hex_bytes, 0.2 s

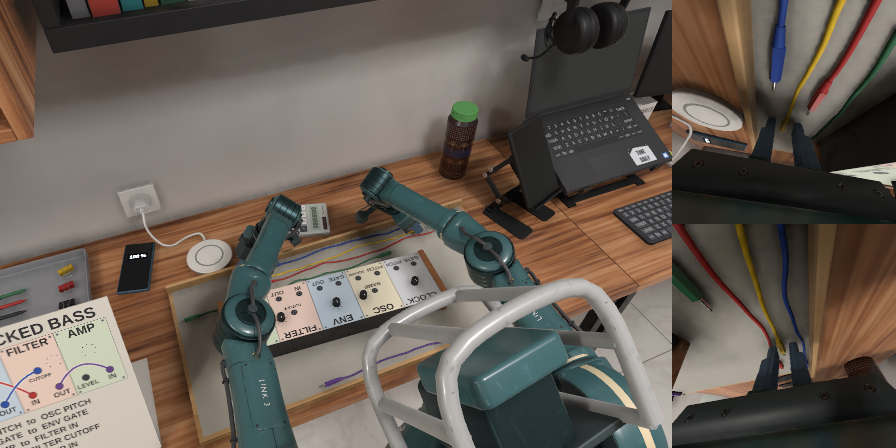R 198 883 863, 52 83 22, -38 -1 93, 16. L -215 887 693, -53 82 -21, 36 -1 -93, 23. Base. Camera 919, 0 71 70, 100 0 0

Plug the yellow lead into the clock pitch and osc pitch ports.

80C82980A800800800DC2804800805800800800C98800800800
